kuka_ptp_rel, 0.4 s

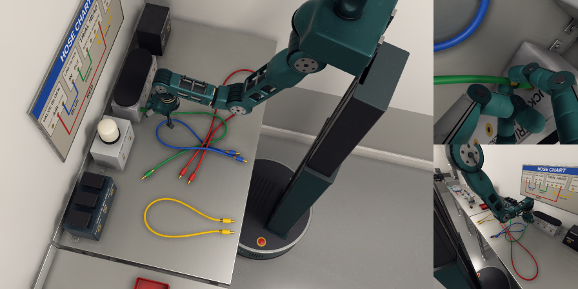R joints -17 20 82 0 -110 2, 537 138 50, 51 14 -85, 82 22 53, 20, tips 0 30 105, 11 6 150, -11 7 150. Torso joints 838. Base. Camera 5 755 1440, 16 -40 -90, -88 -47 5

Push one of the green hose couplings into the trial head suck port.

GRIP(21.6)
SET_thumb({thumb_x 0.0, thumb_y 0.0, thumb_z 1.1})
SET_index({index_x 19.6, index_y 11.4, index_z 7.3})
SET_middle({middle_x -18.6, middle_y 11.0, middle_z 6.5})
SET_base({forward -0.4, left 0.0, turn_left 0.00})
